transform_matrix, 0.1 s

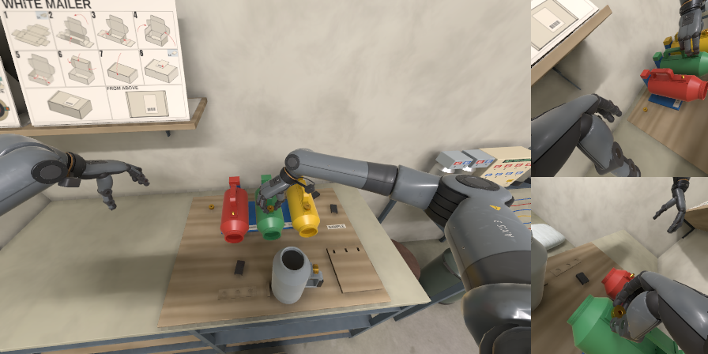R 557 -65 196, -1 -1 -100, -6 100 -1, 16, tips 16 31 123, 25 63 124, 6 64 124, -13 40 63. L 539 364 338, 0 0 -100, -91 42 0, 87, tips 17 5 123, 28 -98 125, 6 -99 125, -17 -99 121. Base. Head -5 41. Camera 134 -8 724, 75 -6 -66, -9 -100 0
right matrix: -0.998 -0.062 -0.013 0.557 -0.062 0.998 -0.008 -0.065 0.014 -0.008 -1.000 0.196; gripper: 0.016; thumb: 0.016 0.031 0.123; index: 0.025 0.063 0.124; middle: 0.006 0.064 0.124; ring: -0.013 0.040 0.063
left matrix: -0.425 -0.905 0.004 0.539 -0.905 0.425 0.005 0.364 -0.006 -0.001 -1.000 0.338; gripper: 0.087; thumb: 0.017 0.005 0.123; index: 0.028 -0.098 0.125; middle: 0.006 -0.099 0.125; ring: -0.017 -0.099 0.121
base: 0.000 0.000 0.000
head: -0.086 0.721

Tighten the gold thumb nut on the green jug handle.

right matrix: -0.954 0.300 -0.010 0.556 0.300 0.954 -0.002 -0.064 0.009 -0.005 -1.000 0.195; gripper: 0.001; thumb: 0.021 0.063 0.108; index: 0.024 0.046 0.118; middle: 0.006 0.048 0.117; ring: -0.013 0.040 0.061
left matrix: -0.425 -0.905 0.004 0.539 -0.905 0.425 0.005 0.364 -0.006 -0.002 -1.000 0.337; thumb: 0.017 0.006 0.124; index: 0.028 -0.099 0.125; middle: 0.006 -0.098 0.125
head: -0.085 0.721
